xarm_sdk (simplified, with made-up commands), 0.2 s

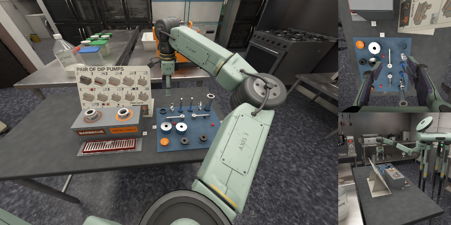R 718 187 1011, 0 1 -100, 92 39 0, 61. Base. Camera 235 25 1334, 69 22 -69, 30 -95 0
arm.set_servo_cartesian([717.7, 186.9, 1011.5, 179.9, -0.3, 113.1])
arm.set_gripper_position(429)
base.move(0.0, 0.0, 0.0)

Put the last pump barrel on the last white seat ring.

arm.set_servo_cartesian([753.9, 132.3, 1007.4, 179.9, -0.1, 113.1])
